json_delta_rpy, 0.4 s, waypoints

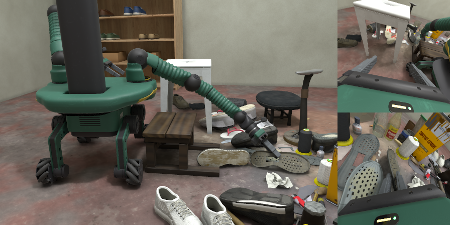R -55 -883 60, -52 -62 -58, -78 7 62, 18. L 448 3 391, 0 -82 -58, -100 1 -1, 110. Base. Camera -1319 -466 687, 95 8 -30, 8 -100 -3

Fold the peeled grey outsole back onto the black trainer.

{"right": {"position": {"x": 1.1, "y": 0.2, "z": 1.6}, "grip": 0.00}, "left": {"position": {"x": 0.0, "y": 0.0, "z": -0.1}, "rotation": {"roll": -0.1, "pitch": 0.0, "yaw": 0.0}}, "base": {"forward": 0.1, "left": -0.1, "turn_left": 0.0}}
